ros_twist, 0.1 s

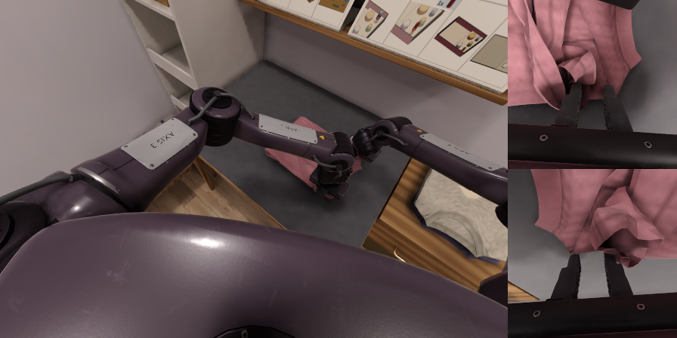R 601 -329 36, 45 -31 -84, 53 85 -4, 27. L 408 -201 34, 16 -24 -96, -52 -85 12, 24. Base. Head 11 62. Camera 120 10 658, 46 9 -88, 20 -98 0

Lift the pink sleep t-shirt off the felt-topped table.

right_twist: {linear: {x: -0.018, y: -0.025, z: -0.002}, angular: {x: -0.04, y: 0.03, z: 0.00}}
right_gripper: {position: 0.027}
left_twist: {linear: {x: -0.014, y: -0.029, z: 0.000}, angular: {x: -0.14, y: 0.10, z: 0.00}}
left_gripper: {position: 0.024}
cmd_vel: {linear: {x: 0.000, y: 0.000}, angular: {z: 0.00}}
head: {pan: 0.00, tilt: 0.00}
